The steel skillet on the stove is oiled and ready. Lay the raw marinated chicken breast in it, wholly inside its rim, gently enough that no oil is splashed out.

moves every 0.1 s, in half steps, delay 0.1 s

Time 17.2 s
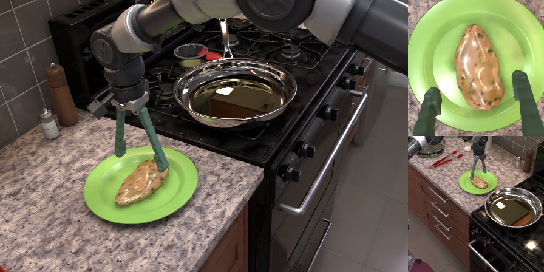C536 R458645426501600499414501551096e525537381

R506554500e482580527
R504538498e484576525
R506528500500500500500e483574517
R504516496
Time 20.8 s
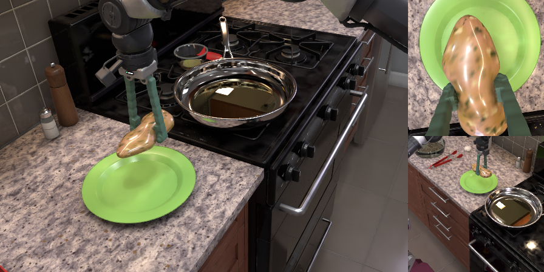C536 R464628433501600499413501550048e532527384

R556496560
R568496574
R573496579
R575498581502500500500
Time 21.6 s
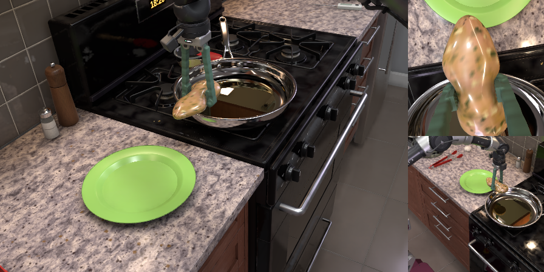C536 R493627468500600500413501550048e547528402

R575508579
R571520577
R570532570
R557548554
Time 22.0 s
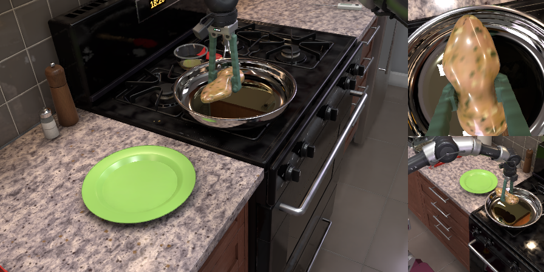C536 R508632485500600499413501550048e554537413

R542558535
R521552513
R510538501
R506526494
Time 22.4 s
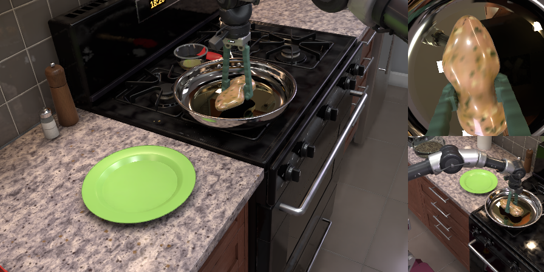C536 R513643491501600499413501550048e556545417

R506518492
R504508494
hold
hold
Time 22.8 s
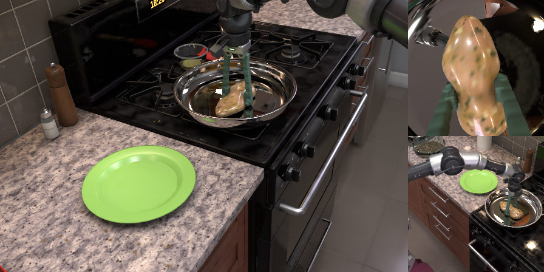C536 R513647491501600500413501550048e556547418

hold
hold
hold
R506498494500500500504
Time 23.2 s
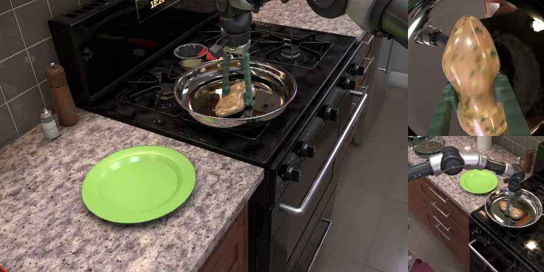C536 R513647491501600500413501550048e555547418

hold
R506498492500500500506
hold
R506496494500500502534
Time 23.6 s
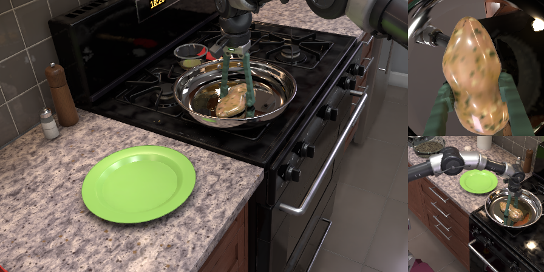C536 R513647491501600500413501550060e555548418

R506496494
hold
hold
hold
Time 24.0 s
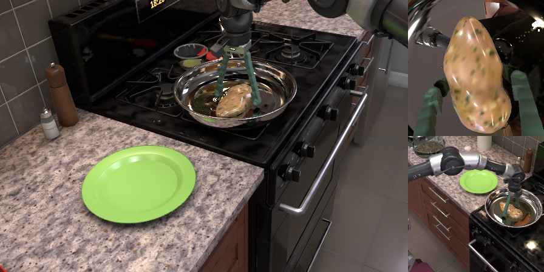C536 R513646491500600499413500550094e556547418

R504484492
R506468492
R509442491
R511422489
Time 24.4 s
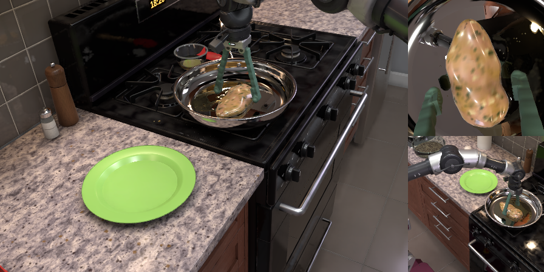C536 R513642490500600499413500550094e556545418

R511408487
R511406483
R511408483
R513416483
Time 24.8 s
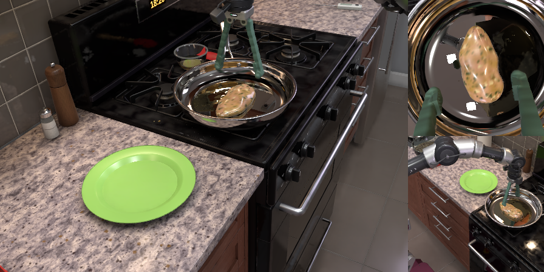C536 R514622488500600500413500550094e558533414

R513438485
R509460489
R507480490
R504492494
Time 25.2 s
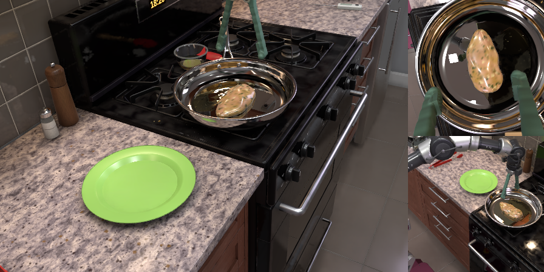C536 R515610487500600500413500550094e560526410

hold
hold
hold
hold
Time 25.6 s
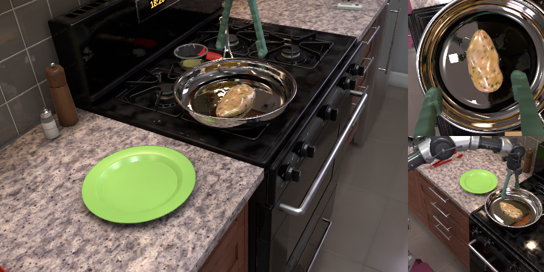C536 R515610486500600499413500550094e560526410

hold
hold
hold
hold
